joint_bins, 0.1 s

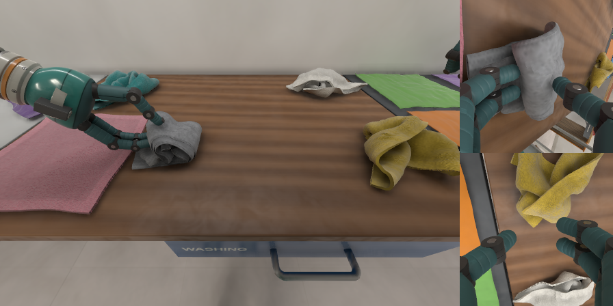R joints 79 87 -75 94 108 -75 -67, 457 -384 951, 0 18 -98, 0 98 18, 40, tips 0 -29 145, 12 28 146, -12 28 147. L joints 38 66 -46 107 -75 40 -52, 436 152 851, 20 -75 -63, 16 -61 78, 32, tips 0 25 146, 12 -24 147, -12 -24 147. Torso joints 478. Base. Head 0 45. Camera 189 0 1035, 71 0 -71, 0 -100 0

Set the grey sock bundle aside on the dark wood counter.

128 128 128 128 128 128 128 80 128 128 128 128 128 128 128 128 128 129 133 129 129 129 131 129 64 128 128 128 128 128 128 128 128 128 128 128 128 128 128 128
